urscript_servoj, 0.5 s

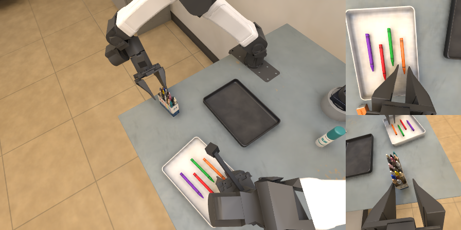R joints -31 46 76 84 50 53, 429 -363 58, 6 72 -69, 100 -7 1, 45. L joints 33 44 71 57 73 115, 434 -44 29, -4 -32 -95, -99 15 -1, 23. Camera 555 2 604, -18 -44 -88, -82 56 -11
servoj([-0.5443, 0.8053, 1.3194, 1.4604, 0.8657, 0.9247]) # right
rq_move(102) # right
servoj([0.5716, 0.7597, 1.2385, 0.9973, 1.2800, 2.0092]) # left
rq_move(176) # left

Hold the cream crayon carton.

servoj([-0.5433, 0.8062, 1.3193, 1.4575, 0.8675, 0.9304]) # right
rq_move(119) # right
servoj([0.5714, 0.7609, 1.2833, 0.9439, 1.2779, 2.0092]) # left
